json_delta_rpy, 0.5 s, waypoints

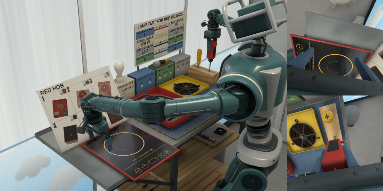R 360 -655 233, -1 0 -100, -34 -94 0, 42. L 558 339 122, -6 -17 -98, 94 -35 0, 110. Base. Camera -119 1390 986, 37 -81 -46, -91 -41 0

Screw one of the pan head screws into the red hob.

{"right": {"position": {"x": 30.0, "y": 52.2, "z": 54.9}, "rotation": {"roll": -0.4, "pitch": 0.1, "yaw": 0.0}, "grip": 0.29}, "left": {"position": {"x": -0.1, "y": 0.1, "z": 0.0}}, "base": {"forward": 0.1, "left": 0.0, "turn_left": 0.0}}
